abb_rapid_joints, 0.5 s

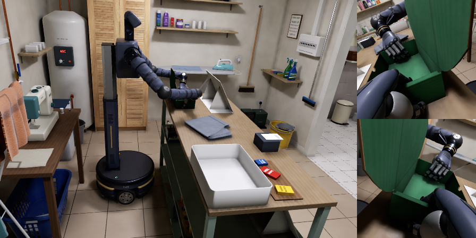R joints 43 33 -53 72 103 -79 -62, 468 -127 22, -34 17 -93, 4 99 16, 8, tips 18 37 123, 21 59 124, 4 61 124, -13 61 121, -28 69 109. L joints 39 28 -44 71 94 -84 -62, 472 115 20, -33 -17 -93, -3 99 -16, 8, tips 19 -37 123, 20 -59 124, 4 -62 124, -12 -60 121, -28 -68 109. Torso joints 784. Base. Camera 2 -2078 769, 20 90 -40, 98 -19 7
T_ROB_R: MoveAbsJ [42.9,33.2,-53.4,71.6,102.9,-78.8,-62.5], vmax, fine, tool0;
T_ROB_R: g_MoveTo 8.3;
T_ROB_R: Set_thumb [18.2,36.6,123.2];
T_ROB_R: Set_index [21.0,58.8,124.2];
T_ROB_R: Set_middle [4.3,61.0,124.4];
T_ROB_R: Set_ring [-12.6,61.2,121.3];
T_ROB_R: Set_little [-28.2,68.8,108.8];
T_ROB_L: MoveAbsJ [38.7,28.1,-43.6,71.2,94.2,-83.8,-61.6], vmax, fine, tool0;
T_ROB_L: g_MoveTo 8.3;
T_ROB_L: Set_thumb [18.7,-37.0,123.3];
T_ROB_L: Set_index [20.3,-59.2,123.8];
T_ROB_L: Set_middle [4.4,-61.5,124.1];
T_ROB_L: Set_ring [-12.2,-59.8,120.9];
T_ROB_L: Set_little [-28.2,-68.0,109.0];
Set_torso [783.7];
Set_base [0.0,0.0,0.0];

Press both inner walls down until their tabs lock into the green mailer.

T_ROB_R: MoveAbsJ [42.9,29.9,-54.1,63.7,103.8,-80.7,-64.2], vmax, fine, tool0;
T_ROB_R: g_MoveTo 0.2;
T_ROB_R: Set_thumb [16.3,42.2,121.3];
T_ROB_R: Set_index [21.0,59.7,124.2];
T_ROB_R: Set_middle [4.3,61.1,124.3];
T_ROB_R: Set_ring [-12.5,60.7,121.1];
T_ROB_R: Set_little [-27.9,68.1,108.8];
T_ROB_L: MoveAbsJ [39.4,24.9,-44.4,61.9,95.0,-85.2,-63.6], vmax, fine, tool0;
T_ROB_L: g_MoveTo 0.5;
T_ROB_L: Set_thumb [15.8,-43.3,121.2];
T_ROB_L: Set_index [20.2,-59.1,123.8];
T_ROB_L: Set_middle [4.4,-61.6,124.1];
T_ROB_L: Set_ring [-12.0,-60.3,121.5];
T_ROB_L: Set_little [-27.5,-67.7,109.0];
Set_torso [781.1];
Set_base [0.1,0.0,0.0];
